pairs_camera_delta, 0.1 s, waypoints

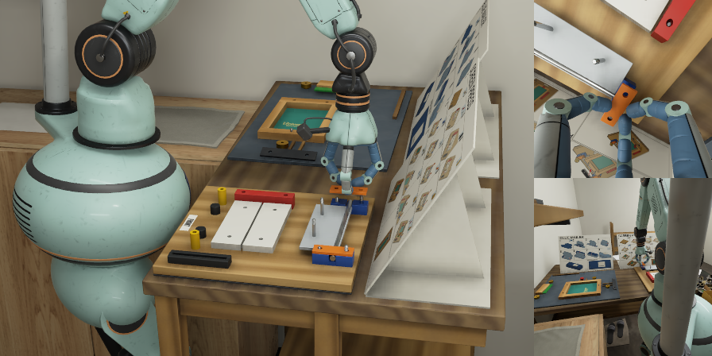R 150 20 1607, 0 95 32, 23 -32 92, 17, tips 0 -25 134, 11 8 131, -8 8 132. Base. Camera 766, -3 -91 -42

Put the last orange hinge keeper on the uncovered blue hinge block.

position x=+1 y=+5 z=+3 rotation rx=+0.1 ry=+0.2 rz=-0.3 grip=-14 thumb thumb_x=+0 thumb_y=+5 thumb_z=-3 index index_x=-1 index_y=-3 index_z=-1 middle middle_x=+2 middle_y=-5 middle_z=-2 | base forward=+0 left=+0 turn_left=+0.0
